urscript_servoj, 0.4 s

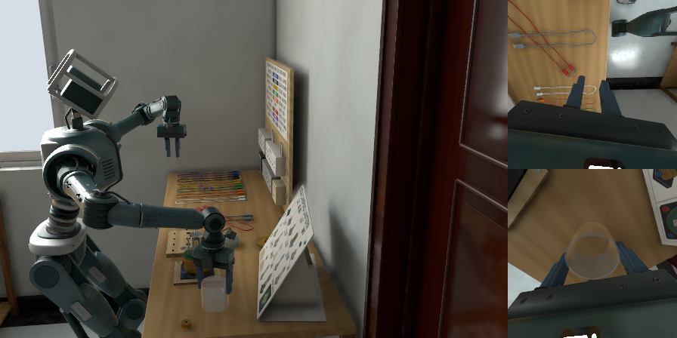R joints 83 69 -95 80 -90 79 -51, 472 -472 61, 0 0 -100, 89 -46 0, 79. L joints 108 60 -81 124 112 -106 142, 340 231 281, 0 0 -100, -97 26 0, 27. Torso joints 370. Base. Camera 440 -1783 805, 11 95 -29, 99 -12 -1
servoj([1.4531, 1.1972, -1.6540, 1.3927, -1.5779, 1.3758, -0.8922]) # right
rq_move(72) # right
servoj([1.8884, 1.0487, -1.4078, 2.1555, 1.9560, -1.8428, 2.4822]) # left
rq_move(193) # left
set_torso([0.370])
set_base([0.000, 0.000, 0.0000])

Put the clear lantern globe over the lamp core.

servoj([1.5350, 1.2195, -1.6071, 1.4471, -1.5732, 1.5022, -0.8621]) # right
rq_move(90) # right
set_base([0.000, 0.000, -0.0001])
